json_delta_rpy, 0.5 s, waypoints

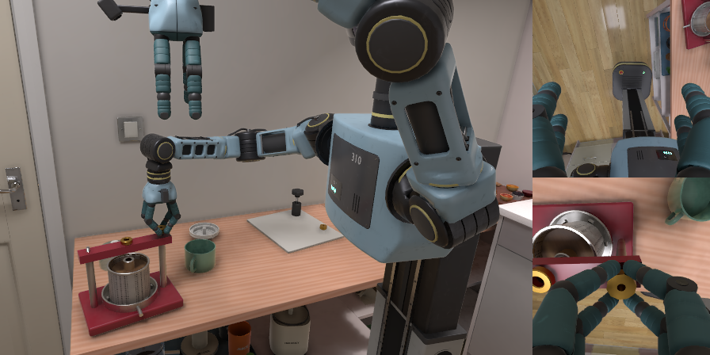R 498 -308 1016, 0 0 -100, -95 -30 0, 2, tips 19 -8 131, 19 10 131, -19 10 131, -19 -10 131. L 456 123 1415, 0 0 -100, 0 -100 0, 112, tips 19 66 131, 19 -66 131, -19 -66 131, -19 66 131. Base. Camera 472 667 1490, -25 -91 -32, -97 24 5

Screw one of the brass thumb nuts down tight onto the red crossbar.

{"right": {"position": {"x": -0.5, "y": 0.6, "z": -3.9}, "rotation": {"roll": 0.0, "pitch": 0.0, "yaw": -2.1}, "grip": 0.00, "thumb": {"thumb_x": -1.0, "thumb_y": 0.0, "thumb_z": 0.0}, "index": {"index_x": 0.0, "index_y": -1.0, "index_z": -1.0}, "middle": {"middle_x": 0.0, "middle_y": 0.9, "middle_z": 0.1}, "ring": {"ring_x": 0.0, "ring_y": 0.6, "ring_z": -0.2}}, "left": {"position": {"x": 0.0, "y": -0.2, "z": 0.0}, "rotation": {"roll": 0.0, "pitch": -0.1, "yaw": 0.0}}}
